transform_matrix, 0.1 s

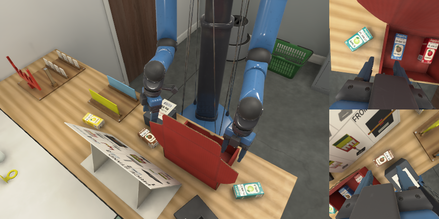R 502 -206 168, 14 -16 -98, -78 -62 -1, 68. L 588 144 122, 19 -8 -98, -40 -91 0, 57. Base. Camera 1066 53 905, -62 -21 -76, -25 97 -7
right matrix: 0.605 -0.784 0.136 0.502 -0.768 -0.620 -0.160 -0.206 0.209 -0.008 -0.978 0.168; gripper: 0.068
left matrix: 0.895 -0.405 0.188 0.588 -0.396 -0.914 -0.084 0.144 0.206 0.000 -0.979 0.122; gripper: 0.057
base: 0.000 0.000 0.000

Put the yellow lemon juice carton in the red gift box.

right matrix: 0.473 -0.874 0.108 0.495 -0.856 -0.485 -0.178 -0.251 0.208 -0.008 -0.978 0.168
left matrix: 0.895 -0.405 0.188 0.589 -0.396 -0.914 -0.083 0.144 0.206 0.000 -0.979 0.122
